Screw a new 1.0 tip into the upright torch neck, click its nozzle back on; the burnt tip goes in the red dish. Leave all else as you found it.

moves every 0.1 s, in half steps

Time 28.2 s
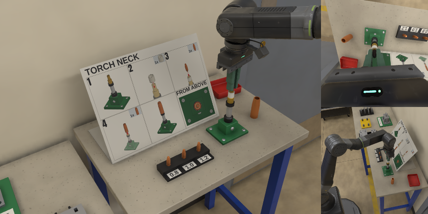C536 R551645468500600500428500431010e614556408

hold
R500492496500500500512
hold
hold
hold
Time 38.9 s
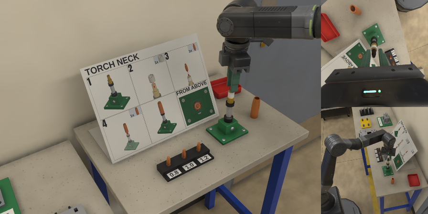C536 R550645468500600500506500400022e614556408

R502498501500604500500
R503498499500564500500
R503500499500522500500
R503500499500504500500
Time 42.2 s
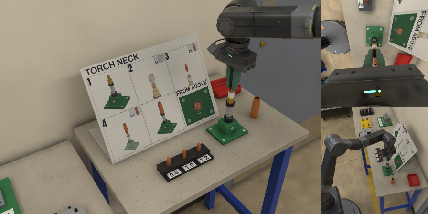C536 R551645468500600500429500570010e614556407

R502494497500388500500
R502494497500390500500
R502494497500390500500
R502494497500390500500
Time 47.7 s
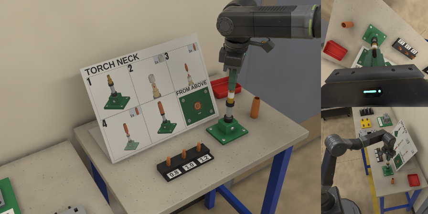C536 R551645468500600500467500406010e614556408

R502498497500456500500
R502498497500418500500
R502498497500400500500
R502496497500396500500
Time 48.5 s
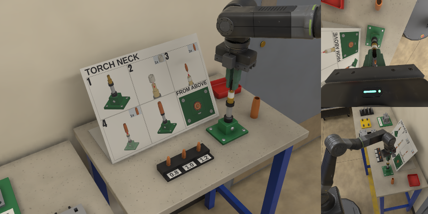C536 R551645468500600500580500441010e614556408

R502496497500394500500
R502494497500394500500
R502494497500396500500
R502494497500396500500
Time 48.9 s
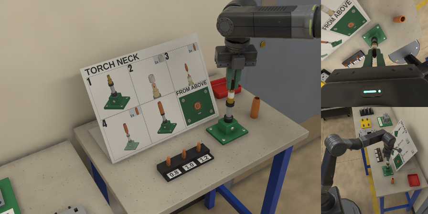C536 R551645468500600500599500514010e614556407

R502494497500394500500
R502494497500394500500
R502494497500394500500
R502494497500394500500
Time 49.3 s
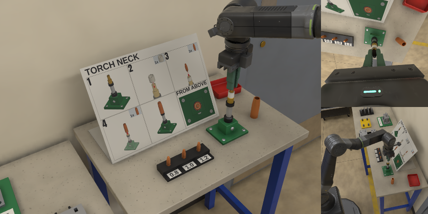C536 R551645468500600500561500579010e614556407

R502492497500396500500
R502492497500396500500
R502492497500394500500
R502492497500402500500
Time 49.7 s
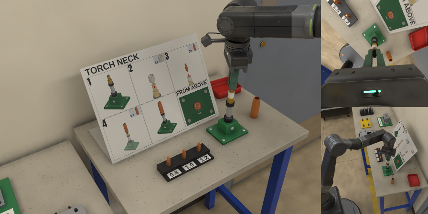C536 R551644468500600500488500599010e615556407

R501496498500438500500
hold
hold
R503498499500500500500
hold
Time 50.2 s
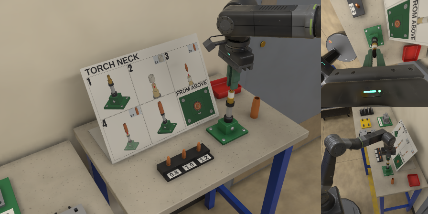C536 R551644468500600500461500592010e614556407

R501492498
R503484499
R504476505499504502500
R506472510501508503500
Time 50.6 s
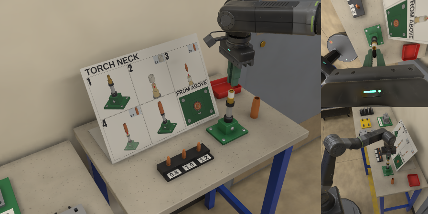C536 R551640469499600500463500593010e615555407

R510474522501514505500
R516480532502522508500
R519490543503528511500
R520498549502532513500
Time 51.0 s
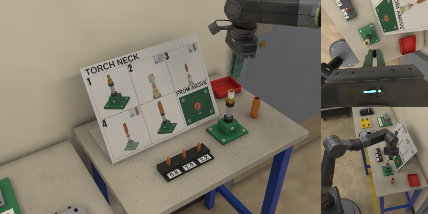C536 R554637477493600502480496598010e618554409

R523502552504536514500
R523504552504536514500
R521504551504536514500
R519508555505536512500
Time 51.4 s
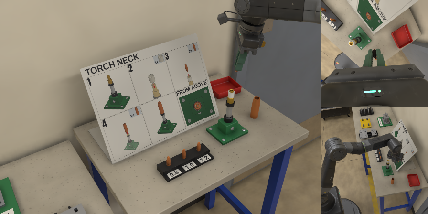C536 R558639488484598507507494600010e622554413

R514516556505536512500
R508526558504534514500
R504534560504534514500
R501542563504536514500
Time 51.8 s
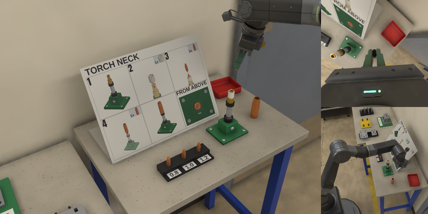C536 R559645501478596515534493594010e621557419

R498544563504536514500
R498546563504536514500
R499546562505536512500
R499546562505534512500
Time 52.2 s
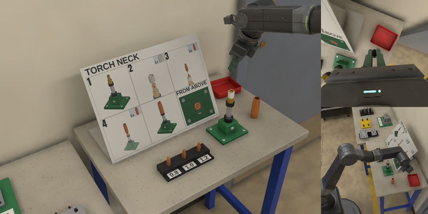C536 R559656516474594523558496581010e618564427

R496550560505532512500
R496556555505530512500
R495556545503524511500
R496550535502518508500
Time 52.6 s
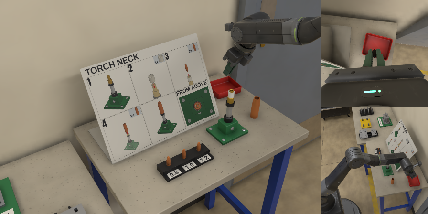C536 R558666526473591530573499569010e615572435

R498538524502512504500
R499524513501508503500
R500510504
hold
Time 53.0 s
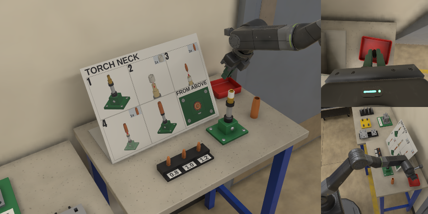C536 R557673530473591532577501564010e613577438

hold
R500506500
R498516503
R497532505
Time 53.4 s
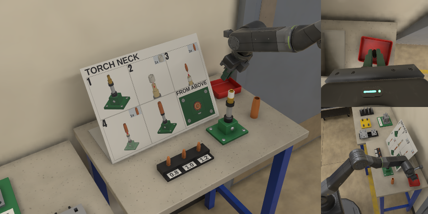C536 R557675531473591532577501564010e612578439

R498542503
R499542502
R500534500
R501522498
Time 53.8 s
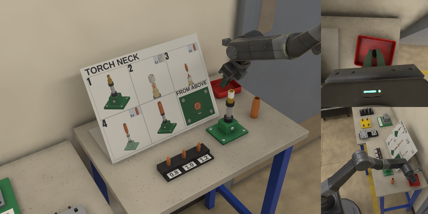C536 R556684531473591532577501564010e610583442

R501512498
hold
hold
R501500498500500500520
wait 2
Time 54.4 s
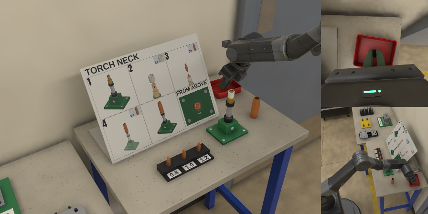C536 R556685531472591532577501564017e610583442

hold
hold
hold
R502494497
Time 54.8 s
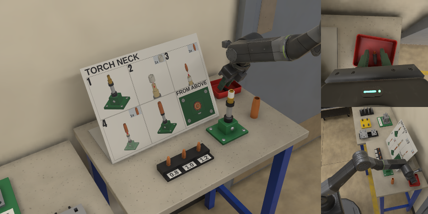C536 R556685531473591532577501564030e610584442

R504486493
R506474490
R508456482
R510438471501498498500
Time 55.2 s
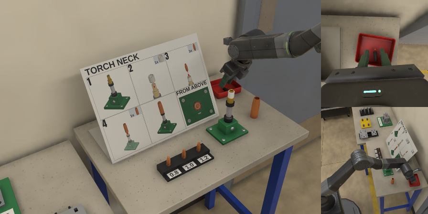C536 R557680529472591532577501564030e611579440

R503420458499496497500
R492412449497494498500
R482412443497490498500
R475414439498488496500
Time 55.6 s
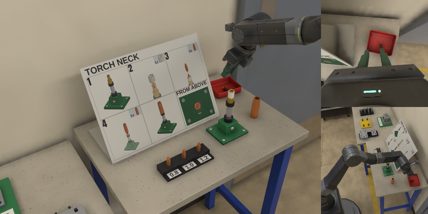C536 R556662519472591530574500568030e615568430

R469414438496488495500
R467416437496490495500
R467426433495488497500
R465436429495486497500
